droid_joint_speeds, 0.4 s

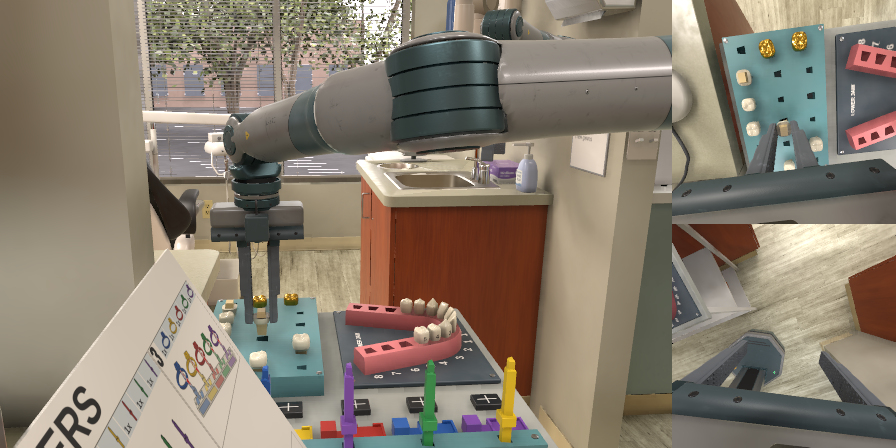R joints 99 48 -83 126 -77 98 -101, 477 -213 228, 0 0 -100, 0 -100 0, 128. L joints 88 47 -99 78 91 -79 -28, 690 394 41, 0 0 -100, -85 -52 0, 24. Torso joints 755. Base. Camera 246 1055 374, 42 -87 -24, -90 -44 0

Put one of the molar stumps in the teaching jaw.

[0.00, 0.00, 0.00, 0.00, 0.00, 0.00, 0.00, 0.00, 0.13, 0.05, -0.05, 0.36, 0.02, -0.04, 0.94, 0.82, 0.002, 0.000, 0.000, 0.000]
